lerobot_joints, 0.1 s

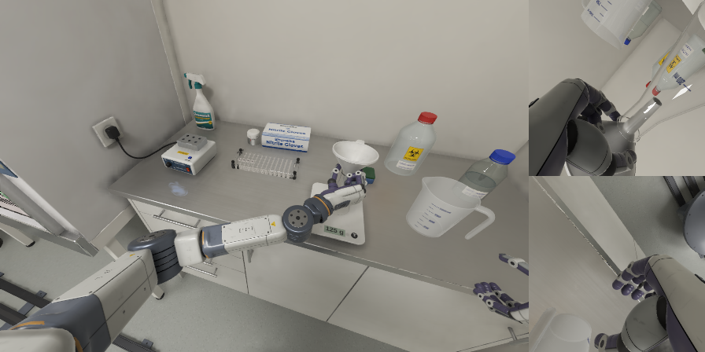R joints 28 128 -68 135 72 -17 -148, 343 -489 91, 91 0 -41, -41 0 -91, 60, tips 15 9 124, 21 84 125, 4 84 125, -12 85 122, -28 86 109. L joints 51 8 -77 94 -50 -26 -2, 573 -207 175, 93 -24 26, 25 97 0, 26, tips 15 -18 124, 16 -74 125, 6 -43 69, -10 -41 61, -21 -40 55. Torso joints 730. Base. Camera 134 4 538, 74 4 -67, 5 -100 0
{"right_j1.pos": 28.0, "right_j2.pos": 127.9, "right_j3.pos": -68.4, "right_j4.pos": 135.1, "right_j5.pos": 72.2, "right_j6.pos": -16.6, "right_j7.pos": -147.8, "right_grip.pos": 63, "right_thumb_x.pos": 15.0, "right_thumb_y.pos": 8.9, "right_thumb_z.pos": 124.3, "right_index_x.pos": 20.8, "right_index_y.pos": 83.9, "right_index_z.pos": 125.5, "right_middle_x.pos": 4.1, "right_middle_y.pos": 84.2, "right_middle_z.pos": 125.2, "right_ring_x.pos": -12.4, "right_ring_y.pos": 84.8, "right_ring_z.pos": 121.6, "right_little_x.pos": -27.7, "right_little_y.pos": 86.4, "right_little_z.pos": 109.3, "left_j1.pos": 50.8, "left_j2.pos": 7.8, "left_j3.pos": -76.8, "left_j4.pos": 93.8, "left_j5.pos": -50.1, "left_j6.pos": -26.0, "left_j7.pos": -2.2, "left_grip.pos": 27, "left_thumb_x.pos": 15.5, "left_thumb_y.pos": -17.9, "left_thumb_z.pos": 124.3, "left_index_x.pos": 15.5, "left_index_y.pos": -73.6, "left_index_z.pos": 125.5, "left_middle_x.pos": 6.4, "left_middle_y.pos": -43.4, "left_middle_z.pos": 68.8, "left_ring_x.pos": -10.3, "left_ring_y.pos": -41.5, "left_ring_z.pos": 60.7, "left_little_x.pos": -21.4, "left_little_y.pos": -40.5, "left_little_z.pos": 55.1, "t1.pos": 729.6, "forward.pos": 0.0, "left.pos": 0.0, "turn_left.pos": 0.0}

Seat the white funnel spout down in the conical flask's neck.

{"right_j1.pos": 28.0, "right_j2.pos": 127.9, "right_j3.pos": -68.4, "right_j4.pos": 135.1, "right_j5.pos": 72.2, "right_j6.pos": -16.7, "right_j7.pos": -147.7, "right_grip.pos": 62, "right_thumb_x.pos": 15.0, "right_thumb_y.pos": 9.4, "right_thumb_z.pos": 124.3, "right_index_x.pos": 20.9, "right_index_y.pos": 84.1, "right_index_z.pos": 125.1, "right_middle_x.pos": 4.1, "right_middle_y.pos": 84.4, "right_middle_z.pos": 125.2, "right_ring_x.pos": -12.3, "right_ring_y.pos": 85.0, "right_ring_z.pos": 121.6, "right_little_x.pos": -27.5, "right_little_y.pos": 86.3, "right_little_z.pos": 109.4, "left_j1.pos": 50.4, "left_j2.pos": 7.7, "left_j3.pos": -76.7, "left_j4.pos": 93.6, "left_j5.pos": -50.6, "left_j6.pos": -25.8, "left_j7.pos": -1.9, "left_grip.pos": 11, "left_thumb_x.pos": 15.0, "left_thumb_y.pos": -22.3, "left_thumb_z.pos": 123.7, "left_index_x.pos": 15.6, "left_index_y.pos": -69.3, "left_index_z.pos": 124.7, "left_middle_x.pos": 6.4, "left_middle_y.pos": -43.4, "left_middle_z.pos": 69.2, "left_ring_x.pos": -10.5, "left_ring_y.pos": -41.7, "left_ring_z.pos": 60.4, "left_little_x.pos": -20.9, "left_little_y.pos": -40.4, "left_little_z.pos": 55.1, "t1.pos": 729.6, "forward.pos": 0.0, "left.pos": 0.0, "turn_left.pos": 0.0}
